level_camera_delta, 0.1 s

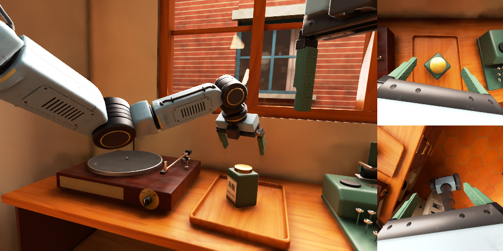R 169 2 208, 0 100 0, 45 0 -89, 110. L 177 154 651, 34 81 47, 81 0 -59, 110. Camera 354, 1 14 99, 100 -4 0

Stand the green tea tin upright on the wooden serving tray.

R500500500 L494478491500500500501
